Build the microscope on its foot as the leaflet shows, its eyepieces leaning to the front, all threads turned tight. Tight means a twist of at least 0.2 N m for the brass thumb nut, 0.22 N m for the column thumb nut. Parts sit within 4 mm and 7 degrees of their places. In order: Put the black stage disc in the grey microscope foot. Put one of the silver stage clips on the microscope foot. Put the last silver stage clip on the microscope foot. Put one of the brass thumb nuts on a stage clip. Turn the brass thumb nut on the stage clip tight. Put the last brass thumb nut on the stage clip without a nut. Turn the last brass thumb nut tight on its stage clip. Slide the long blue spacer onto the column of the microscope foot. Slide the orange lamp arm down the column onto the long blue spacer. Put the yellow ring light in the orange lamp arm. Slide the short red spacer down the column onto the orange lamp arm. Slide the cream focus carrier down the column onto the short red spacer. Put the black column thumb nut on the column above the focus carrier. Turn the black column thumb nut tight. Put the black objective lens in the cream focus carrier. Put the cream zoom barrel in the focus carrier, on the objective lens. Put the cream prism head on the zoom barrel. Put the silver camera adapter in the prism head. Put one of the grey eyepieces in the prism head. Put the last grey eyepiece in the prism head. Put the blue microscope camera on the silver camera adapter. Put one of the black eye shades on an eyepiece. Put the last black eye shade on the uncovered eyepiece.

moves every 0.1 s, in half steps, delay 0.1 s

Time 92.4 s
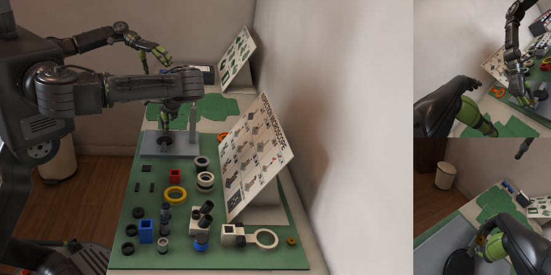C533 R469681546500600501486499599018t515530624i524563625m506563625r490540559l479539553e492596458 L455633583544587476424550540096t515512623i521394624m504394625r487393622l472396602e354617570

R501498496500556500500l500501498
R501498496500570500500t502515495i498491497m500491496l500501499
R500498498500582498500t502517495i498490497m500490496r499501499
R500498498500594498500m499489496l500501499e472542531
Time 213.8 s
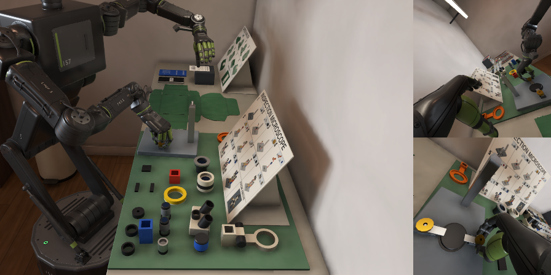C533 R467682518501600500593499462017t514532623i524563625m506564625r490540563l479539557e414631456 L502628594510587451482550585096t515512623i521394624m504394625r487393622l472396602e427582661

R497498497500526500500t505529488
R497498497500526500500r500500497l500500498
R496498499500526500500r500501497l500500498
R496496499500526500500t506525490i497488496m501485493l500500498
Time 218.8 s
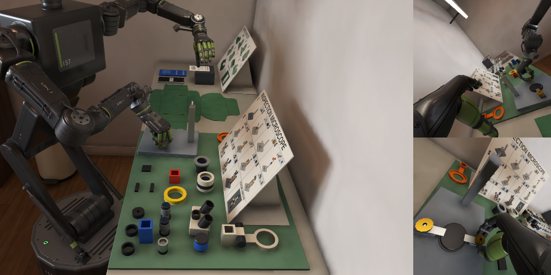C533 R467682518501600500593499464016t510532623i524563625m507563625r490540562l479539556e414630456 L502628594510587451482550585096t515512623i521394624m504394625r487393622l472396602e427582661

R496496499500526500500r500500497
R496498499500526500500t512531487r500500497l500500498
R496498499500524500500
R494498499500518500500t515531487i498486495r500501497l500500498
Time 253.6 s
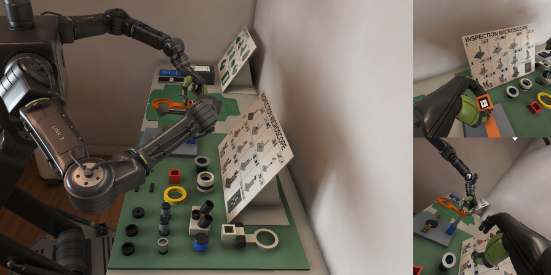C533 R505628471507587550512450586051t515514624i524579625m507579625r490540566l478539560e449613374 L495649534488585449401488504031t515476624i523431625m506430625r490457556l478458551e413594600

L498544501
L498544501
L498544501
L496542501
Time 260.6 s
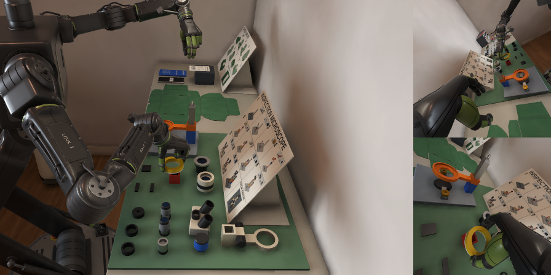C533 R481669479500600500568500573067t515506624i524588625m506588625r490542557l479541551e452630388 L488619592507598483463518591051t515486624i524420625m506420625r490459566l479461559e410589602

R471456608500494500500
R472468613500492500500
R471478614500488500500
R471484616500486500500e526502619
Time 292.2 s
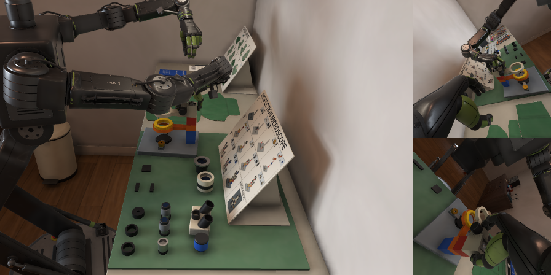C533 R492650533500593536400499504060t515507624i524582625m507583626r490543556l478542551e471604460 L488619592507598483463518591051t515486624i524420625m506420625r490459566l479461559e409589603

Rt500491500i500510500m500510500r500499502l500499501
Rt500490500i500512500m500512500r500500504l500500503
R497498497t500494500i500508500m500508500r500499505l500499504
Rt500499500r500499503
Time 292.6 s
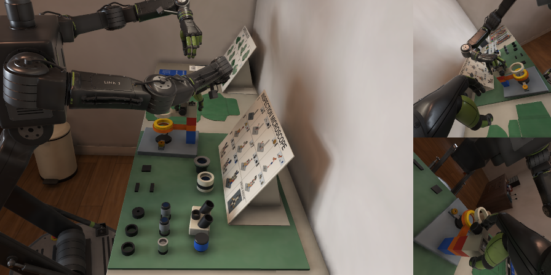C533 R492650533500593536400498504081t515498624i524594626m507594626r490543559l478541554e471604460 L488619592507598483463518591051t515486624i524420625m506420625r490459566l479461559e409589602

R497484497r500497504l501498505
R497460497r500498504l501498503e506472501
R495448487498502500500t500512500i500489500m499489500r500499505l501499504e512468484
R491454467496502499500
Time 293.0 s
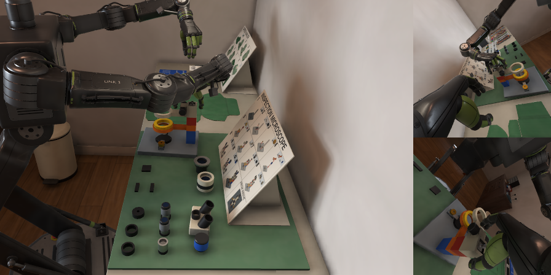C533 R492645533500593536400499504080t515499624i524594626m507594626r490540564l478539558e473600458 L488619592507598483463518591051t515486624i524420625m506420625r490459566l479461559e409589602

R481478442494502499500t500511500i500489500m500489500
R472510416492504500500t501504500i499499500m500498499
R466532398489506502500t501516498i499493499m500492498r500500498l500500498
R462542391489506502500t500504500i500497500m500497499r500500499l500500499e505530388
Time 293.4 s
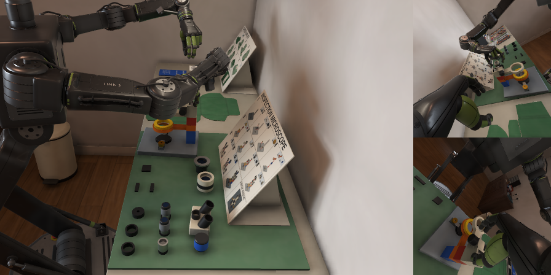C533 R487644516502595530400499508054t515514624i523582626m506582625r490540566l479539559e477604438 L488619592507598483463518591051t515486624i524420625m506420625r490459566l479461559e409589602

R460542388489506502500t501517498i499489499m500489499r500500498l500500498e497526390
R462542389487506501500t500494501i500502500m500502501r500500501l500500501e489522397
R462542391487504501500i500503500e481518403
R462544391487504503500e477512406
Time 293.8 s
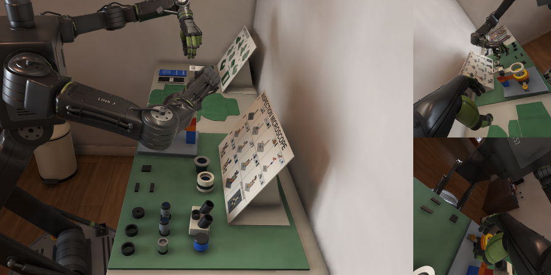C533 R479654492503598521401500512046t515518624i523579625m506579625r490540565l478539559e474608414 L488619592507598483463518591051t515486624i524420625m506420625r490459566l479461559e409589602

R462542391489506504500
R464542391489506504500t500498500l501500500
R464542389487506501500
R462542389487506501500
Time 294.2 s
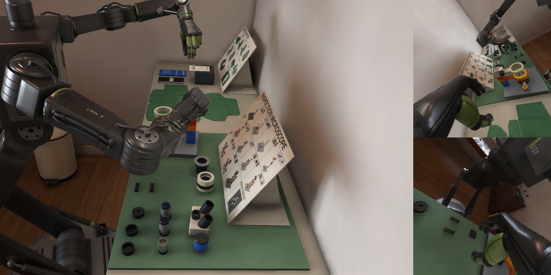C533 R472662472502599514401499516052t515514625i523581625m506581625r490540566l479539559e466610394 L488619592507598483463518591051t515486624i524420625m506420625r490459566l479461559e409589602

R462542391487506503500
R463542393487504503500
R464542397489504502500
R466544406489504502500e455486446
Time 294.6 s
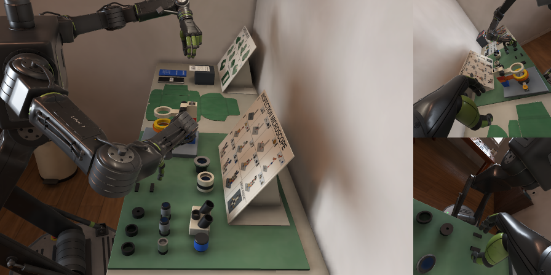C533 R464672448501600505402500520053t515513625i523581625m506581625r490540566l479539559e455609377 L488619592507598483463518591051t515486624i524420625m506420625r490459566l479461559e410589602

R474544426491504502500e467488464
R484542455
R492530480498502500500
R497512493
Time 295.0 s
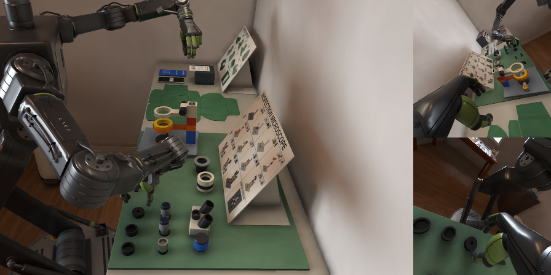C533 R459682434500600501403500522053t515513625i523581625m506581625r490540566l479539559e449608372 L488619592507598483463518591051t515486624i524420625m506420625r490459566l479461559e410589602

R498502500498500500500
hold
hold
hold
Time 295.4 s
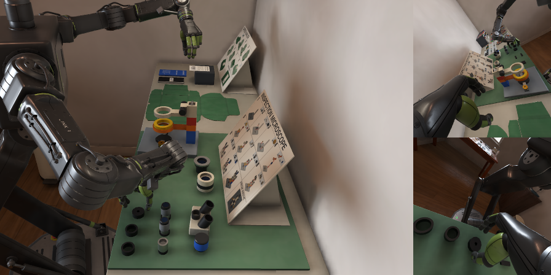C533 R459682434500600500403500523053t515513625i523581625m506581625r490540566l479539559e450608372 L488619592507598483463518591051t515486624i524420625m506420625r490459566l479461559e410589602

hold
R501498502
hold
hold
hold
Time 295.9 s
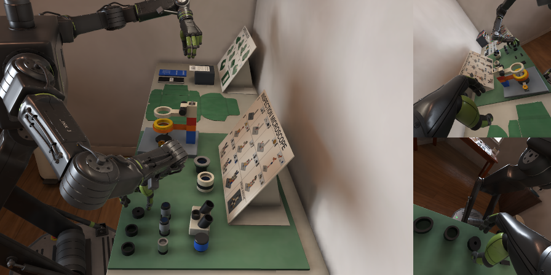C533 R459682434500600500403500523053t515513625i523581625m506581625r490540566l479539559e450608373 L488619592507598483463518591051t515486624i524420625m506420625r490459566l479461559e410589602

R500516502
R499534504
R499538504
R500530502
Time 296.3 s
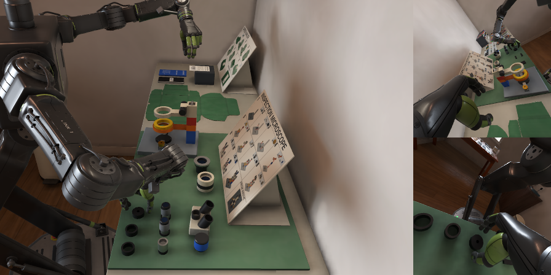C533 R459689435500600500403500523053t515513625i523581625m506581625r490540566l479539559e451611374 L488619592507598483463518591051t515486624i524420625m506420625r490459566l479461559e410589602

R498516500
hold
hold
Rt500512500i500488500m500488500
hold
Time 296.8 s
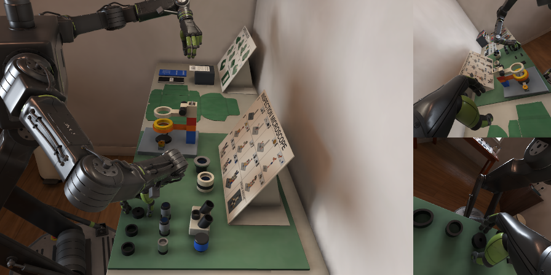C533 R459690435500600500403500523049t515515625i523579625m506579625r490540566l479539559e451612375 L488619592507598483463518591051t515486624i524420625m506420625r490459566l479461559e410589602

Rt500512500i500488500m500488500
Rt500503499i500499499m500499499
Rt500508498i500497499m500498499r500500499l500500499
R498500500t501513497i499495499m500496498r500500497l500500497
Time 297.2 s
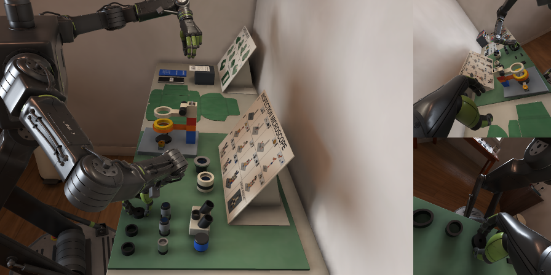C533 R459690435500600500403500523033t515523624i524570625m506570625r490540566l479539559e451612375 L488619592507598483463518591051t515486624i524420625m506420625r490459566l479461559e410589602

Rt501513497i499493499m500494498
Rt501513497i499492498m500493498r500500497
Rm500492498r500500497l501501498
Rl501501498
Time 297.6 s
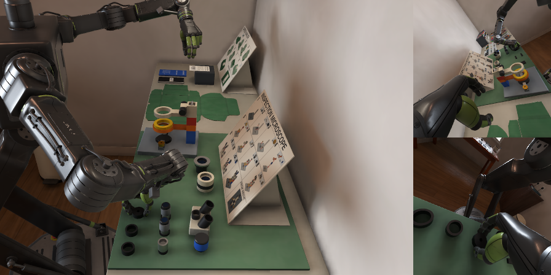C533 R459691435500600500403500523030t515524624i524569625m506569625r490540562l479539557e451612375 L488619592507598483463518591051t515486624i524420625m506420625r490459566l479461559e410589602

Ri499493499m500493498r500500497l501501498
R498484500r500501497l500500498
R498460500
R504444511500502500500r500501497l500500498
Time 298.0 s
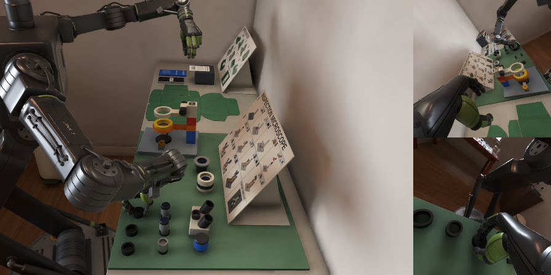C533 R459687435500600500403500523030t515524624i524569625m506569625r490541559l479540554e450611374 L488619592507598483463518591051t515486624i524420625m506420625r490459566l479461559e410589602

R511440531500506500500
R519442558500510500500
R530444583500514500500r500501499l500501499e544500547
R536446601500518500500e555500564
